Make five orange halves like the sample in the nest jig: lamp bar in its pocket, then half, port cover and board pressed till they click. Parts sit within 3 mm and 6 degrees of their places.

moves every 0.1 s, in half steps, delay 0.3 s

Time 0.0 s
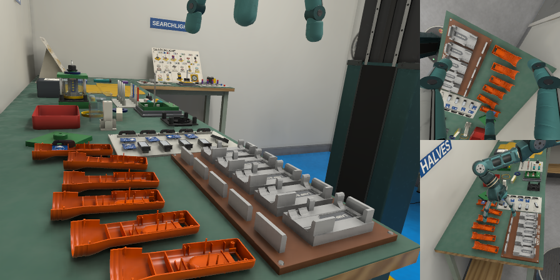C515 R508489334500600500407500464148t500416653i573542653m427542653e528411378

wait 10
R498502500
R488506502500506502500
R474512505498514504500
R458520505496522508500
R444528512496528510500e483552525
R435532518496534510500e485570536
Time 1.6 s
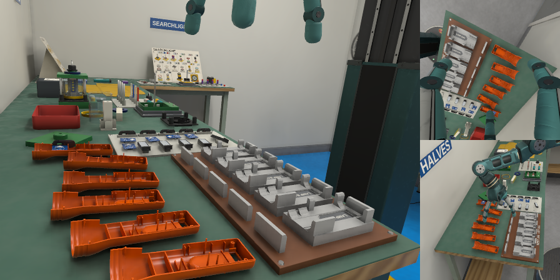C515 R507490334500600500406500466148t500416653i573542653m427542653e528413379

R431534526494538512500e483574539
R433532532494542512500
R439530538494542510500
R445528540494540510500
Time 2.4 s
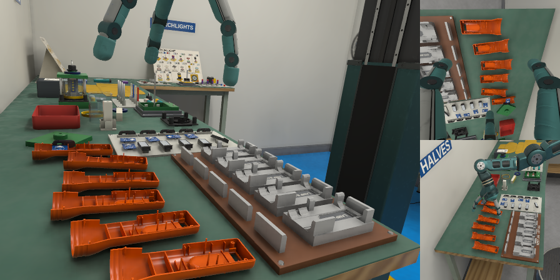C515 R482501344484599498403485516148t500416653i573542653m427542653e521436394

R494502508498504502500
hold
R502500500500500500500
hold
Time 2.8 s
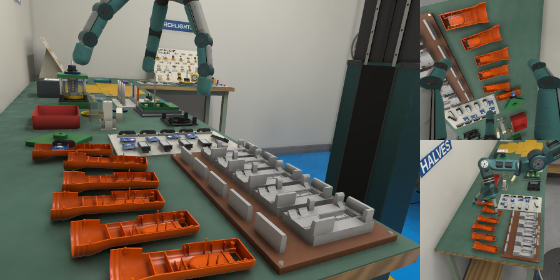C515 R476504350481598498407483533148t500416653i573542653m427542653e521444400

R500500500500502500500t500502500i499499500m501499500
R511508524500514500500t500507500i494497500m506497500
R524518553500528498500t500512500i490494500m510494500
R537528585500542496500t500511500i490494500m510494500
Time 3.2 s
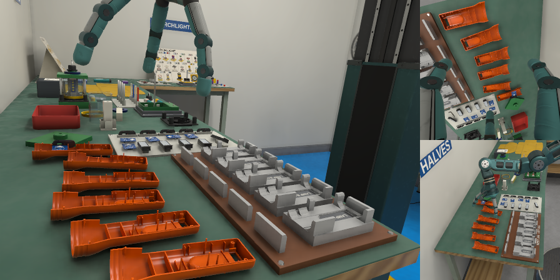C515 R477504350481598498407483534148t500416653i573542653m427542653e522445400

R543534605498554496500t500508500i491495500m509495500
R556534612498558494500t500505500i491495500m509495500
R568526608498558492500t500504500i491495500m509495500
R575518604496556492500t500506500i491495500m509495500
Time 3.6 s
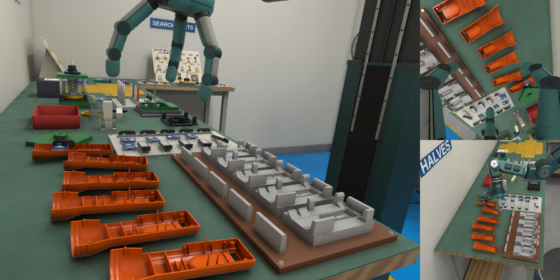C515 R482508363482598502418484555126t500429653i562536653m438536653e528458409

R579514599494554492500t500507500i491495500m509495500
R577516602494556490500t500508500i490494500m510494500
R573520606494556488500t500508500i490494500m510494500
R563520598494550488500t500508500i490494498m510494498
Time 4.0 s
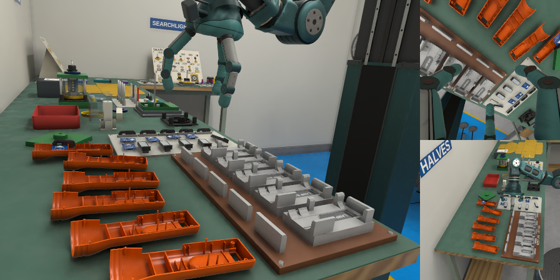C515 R497514387489599504447490584106t500435653i551530653m449530653e545477428

R551518580494540490500t500508500i490494493m510494493
R530512551496524494500t500508500i490494488m510494488
R513506520500510498500t500509499i489494486m511494486
Rt500512493i490494490m510494490
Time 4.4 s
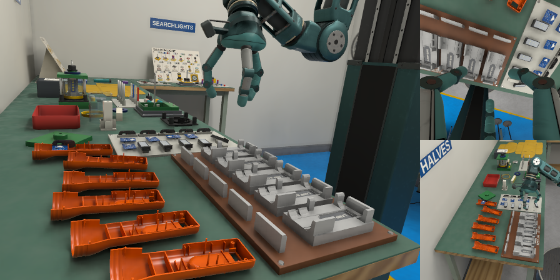C515 R512518408498600501483499599080t500445653i539523652m461523652e566485443

Rt500512489i491495495m509495495
Rt500511487i498499499m502499499
Rt500512490i496498500m504498500
Rt500509494
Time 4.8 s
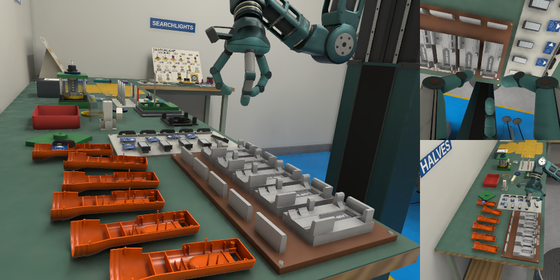C515 R515519412500600500491500600051t500459649i526515637m474515637e573486446

Rt500507498 B506500500
Ri499499499m501499499 B519500500
Rt500502499i489493493m511493493 B535500500
Rt500502500i499500500m501500500 B547500500
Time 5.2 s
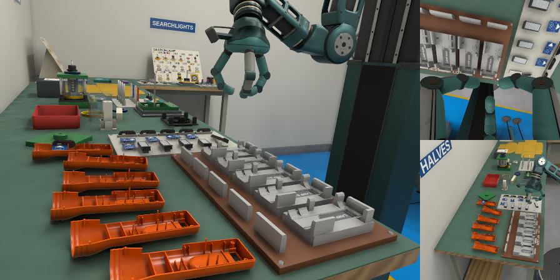C515 R515519412500600500490500600035t500472637i522512637m478512637e572486446

B552500500
Rm495503503 B550500500
B540500500
B525500500
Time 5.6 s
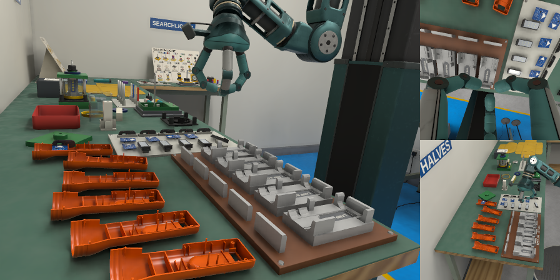C515 R501519407499600500490500600025t500475636i517510634m483510634e560486441

B510500500
hold
hold
hold
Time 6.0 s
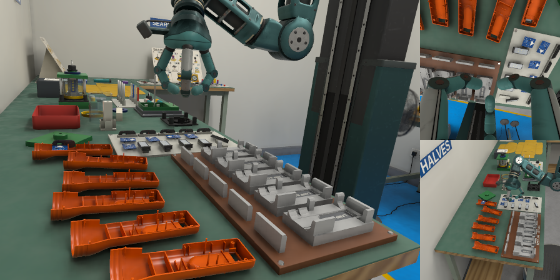C515 R485519401500600500490500600030t500476637i520512637m480512636e544486435

hold
hold
R500494500e500494500
R502478502e500478500
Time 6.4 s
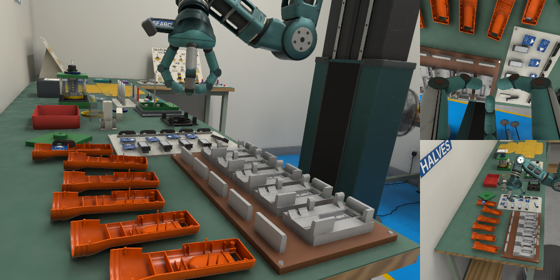C515 R487518401500600500490500600030t500476637i520512637m480512636e544486435

R502462500e500464500
R500454500e498458500
R500454500e498458500
R498464500e502458500
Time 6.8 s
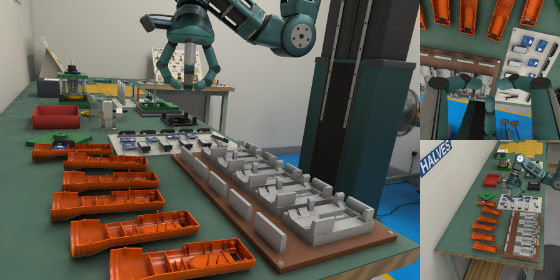C515 R486515401500600500490500600030t500476637i520512637m480512636e544484435

R500480500e502472500
Re502490500
hold
hold
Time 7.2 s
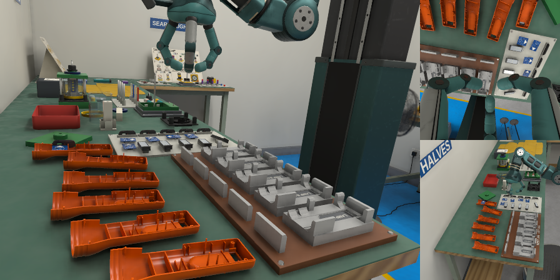C515 R486507401500600500490500600030t500476637i520512637m480512636e543475435

hold
R486516508500512500500
R475536519500524500500
R461560531500540500500
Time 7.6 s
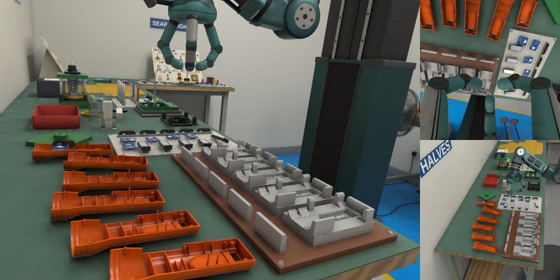C515 R487507401500600500490500600030t500476637i520512637m480512636e544474435

R447576542500552500500
R438588548500560500500
R436592548500562502500
R441586544500558502500
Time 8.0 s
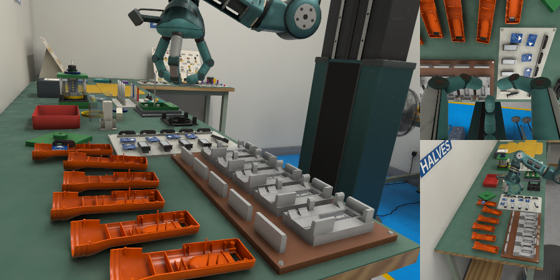C515 R480516406501600500512500599030t500476637i520512637m480512636e545474436

R449574540502552502500
R463552529502538502500
R477532517500522504500
R490514508500510504500
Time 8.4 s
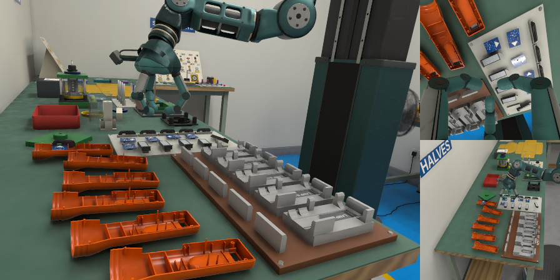C515 R468535416501600500553500585030t500476637i520512637m480512636e543474436

hold
hold
R500500498500500500500
hold
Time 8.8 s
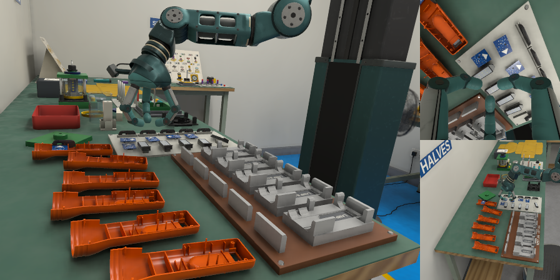C515 R463541419500600500565500576030t500476637i520512637m480512636e540474436

R496504500500498500500
R488526500500492500500
R480546501500486500500
R480550501500486500500
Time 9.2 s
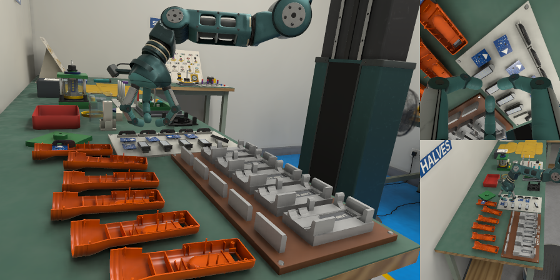C515 R463541419500600500565500576030t500476637i520512637m480512636e540474436

R484540501500490500500
R494528500500494500500
R500516502
R500506502
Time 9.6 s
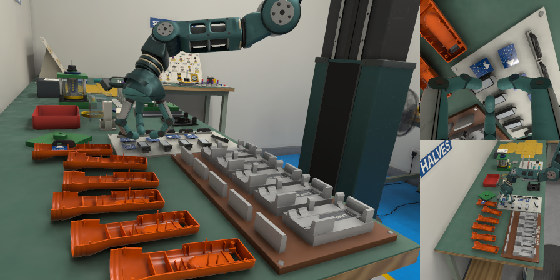C515 R460550419500600500558500582030t500476637i520512637m480512636e534473436

R500502500
hold
hold
Rt500504500i498499500m502499500
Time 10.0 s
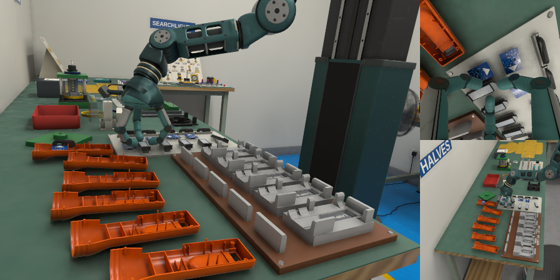C515 R459553420500600500556500583030t500476637i520512637m480512636e531472436

Rt500507500i496497500m504498500
Rm504498500
Rt500500499i499500500m501500500
Rt500501498i497498498m504498498
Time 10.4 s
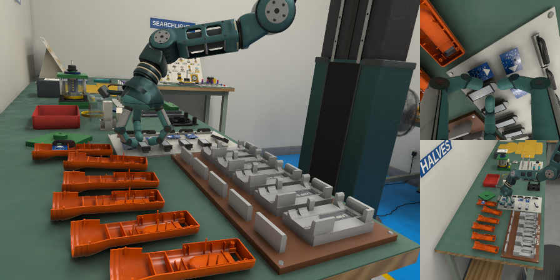C515 R459553419500600500556500583028t500478637i519511637m480511636e531472436

Rt500504497i494496496m507496496
R500496500t500507496i491495494m509495494
R500480500i493496496
R502460500500498500500m509495494
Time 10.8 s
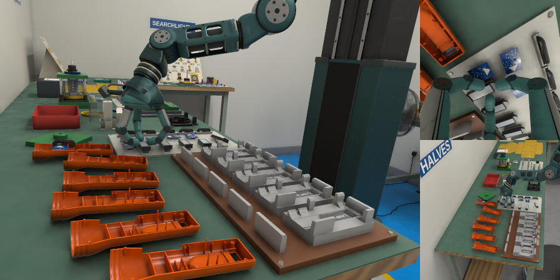C515 R459553419500600500556500583022t500481636i516509636m483510636e531472436

R518448497500484500500
R538446495500468500500t500507496
R562464490500448500500
R580488485500432498500
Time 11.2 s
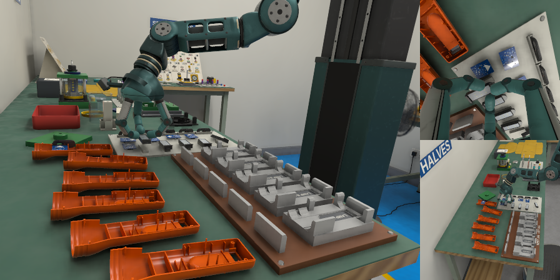C515 R460547419500600500555500584016t500481636i509505631m483510636e533472436

R589500483500422498500i501500501m508495495
R588500483500422498500t500506496i501501501m507496496
R588500483500422498500i502501501
R588502485500422498500t500505497i502501501m506496496
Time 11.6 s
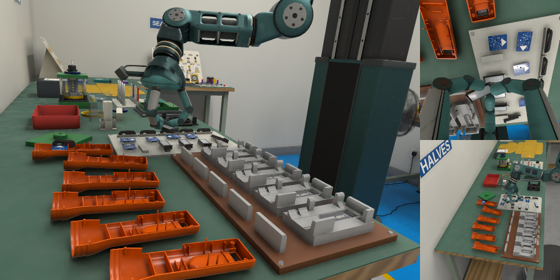C515 R474541417500600500516500599016t500481637i508505631m483510636e541474436

R588502485498424498500i502501501
R586500485498426498500
R578500485500432498500i499500500m507496496
R566500488500442498500t500506496
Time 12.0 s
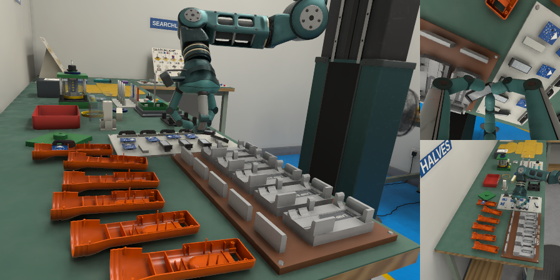C515 R493541414500600500459500591017t500481637i510506633m483510637e550474437

R546502493500460500500m508495495
R528506495500476500500
R512504498500488498500m508496496
Rt500505497m507496496
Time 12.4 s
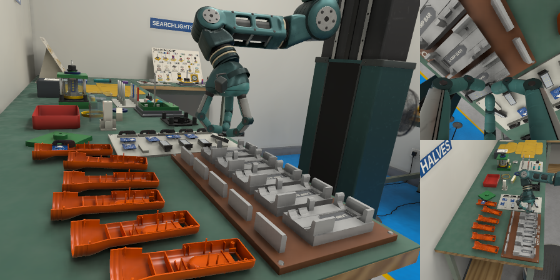C515 R509541411500600500422500563017t500481636i510506633m483510637e557474439

Ri501500500
hold
R500504500i501501501m506496496
R498520498498498504500
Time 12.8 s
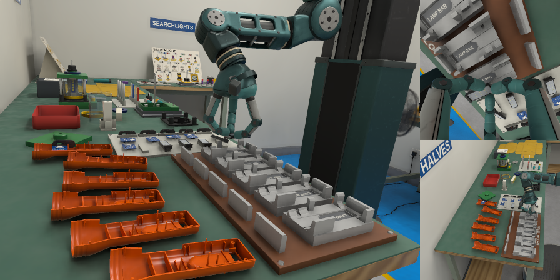C515 R511542410500600500417500556017t500481636i510506633m483510637e559474439

R496534496496494510500
R498536496m507496496
R500528498498498504500
R500518500
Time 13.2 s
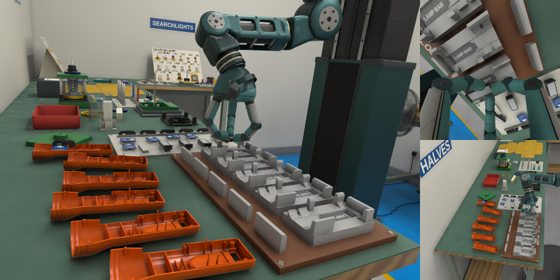C515 R511544410499600499417500556017t500481636i511506633m482510637e558474439

R502510502500500498500
R502506502502500494500
R500504500504500492500
hold
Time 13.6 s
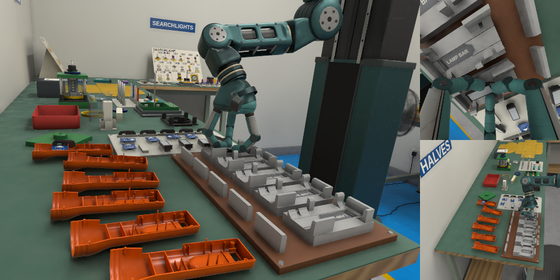C515 R510550409496600498416497554017t500481636i511506633m483510637e559474439

R498500500502500498500
R500500500
hold
Rt500503498m505497497
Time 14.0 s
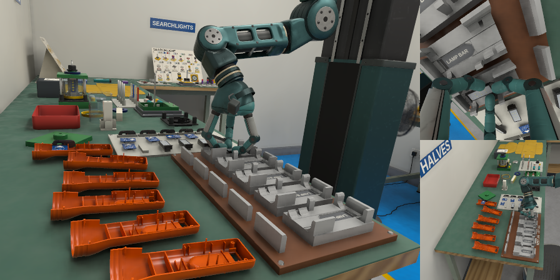C515 R511551410500600500416500554017t500481636i511506633m483510637e556474439

Rt500501499m502499499
Rt500499500m499500500
Rt500498500i501501500m499501500
Rt500498500i502501500m498501500
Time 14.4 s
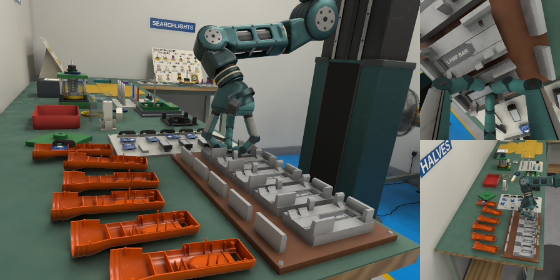C515 R511551410500600500416500554018t500481636i511506633m483510637e556474439

Rt500495500i508504501m495503500
Rt500494500i510506502m495503500
Ri509505502
Ri506503502
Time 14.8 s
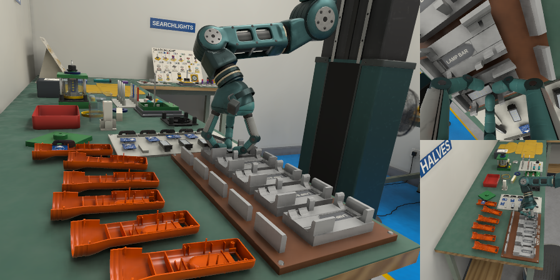C515 R511551410500600500416500554020t500480636i512507633m482511637e556474439

Rm500500499
R500496500
R500478500
R500462504500504500500
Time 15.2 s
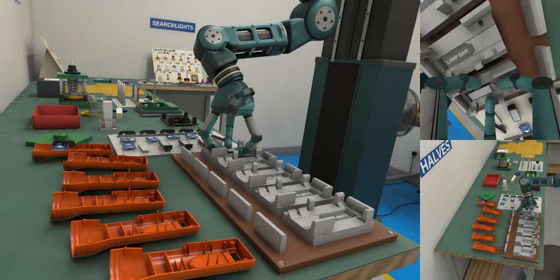C515 R511551410500600500416500554035t500474636i522512636m477513637e556474439

R499456524500524500500
R498462548500544500500
R494478568500562500500
R493492580500574500500
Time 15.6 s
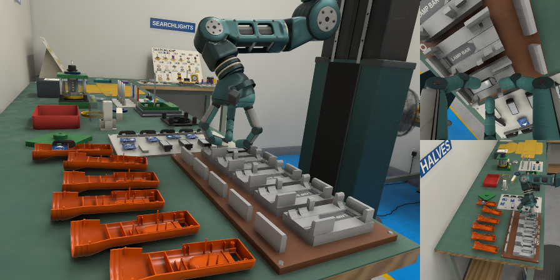C515 R511545411500600500417500556036t500474636i522513636m477513636e557474439

R493498582502578500500
R493500582502578500500
R491502584502578500500
R491502582502576500500
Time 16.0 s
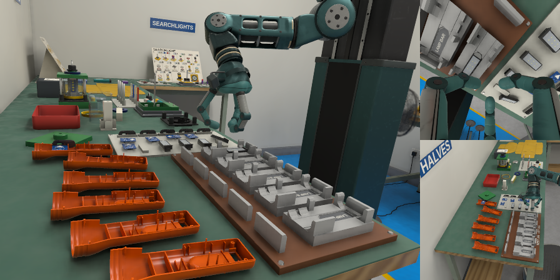C515 R510541423500600499446501584036t500474636i522513636m477513636e565473436

R494502574502570500500
R494504564502560500500
R495508546502540500500
R497510528502524500500
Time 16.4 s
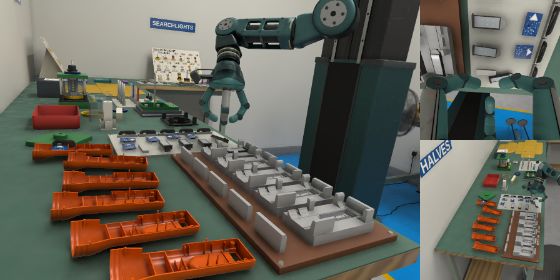C515 R508541441500600499501501600036t500474636i522513636m477513636e565472428

R498506512502512500500
hold
hold
R494504500488498512500t500502500i498499500m502499500
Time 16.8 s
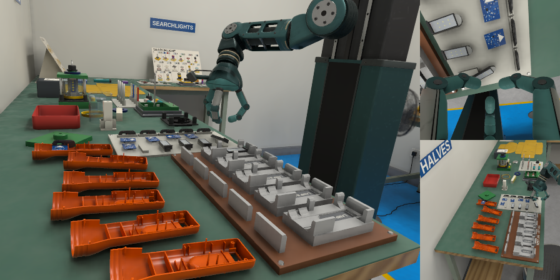C515 R507542451500600499533501594036t500474636i522513636m477513636e562472426

R490512500477496527500t500503499i498499499m502499499
R488528500473496533500t500502500i499499500m501499500
R490542498473498531500t500502499i498499499m502499499
R490540500477498525500t500503498i495497497m505497497
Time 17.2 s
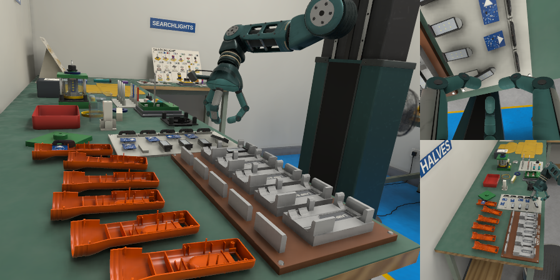C515 R507543451497600496535505594035t500474636i522513636m478513636e561473425

R494532500485498517500t500500499i499499500m501499500
R498522500492500508500t500499501i501501501m499501501
R500514500498500502500
R500506500i502501501
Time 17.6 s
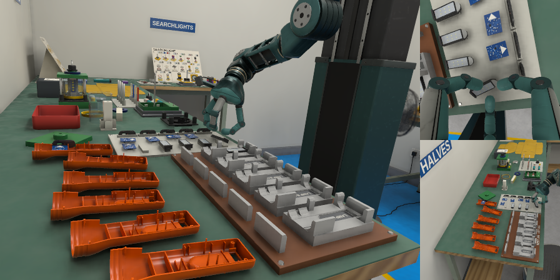C515 R503551451474593476528531591027t500478635i518511634m481511634e554474429

hold
Rm499500501
hold
Rt500503500i498499500m501499501
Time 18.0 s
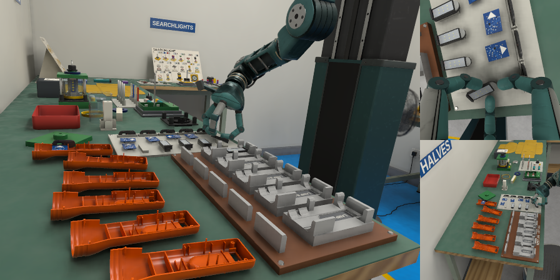C515 R503553451472592474528534590030t500476636i520512636m480512636e552474431

Rt500505500i496498500m504498500
hold
Rt500504500i496498500m504497500
Rt500500499i499499499m502499499
Rt500502498i496498497m504498497
Rt500504497i494496496m507496495
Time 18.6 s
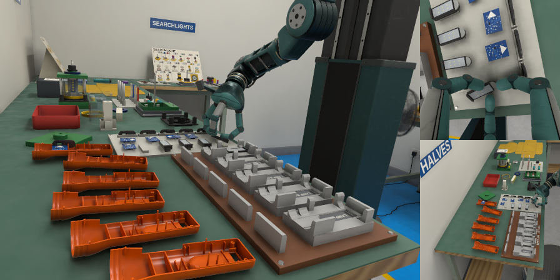C515 R503553451472593474528533590024t500481636i518510636m482511636e552474431

Rt500506497i493496496m508495495
R500498500
R500480500t500507496i497498499m509495495
R500458494500498500500
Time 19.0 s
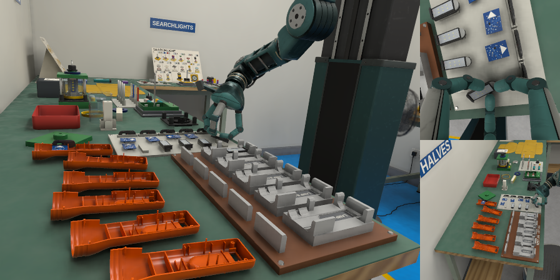C515 R503553451472593474528533590020t500480636i514508634m483510636e552474431

R505444474508484502500
R514444448516470501500
R522464423520456499500
R525486409524444499500
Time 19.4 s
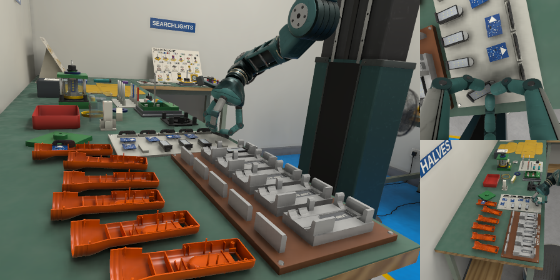C515 R503549451472593474527533590016t500480637i509505632m483510636e554474429

R523498409522442493500i501501501m507495496
R521500415515446483500t500506496
R517500419511448478500i502501501m506496496
R517500421512448486500t500505497
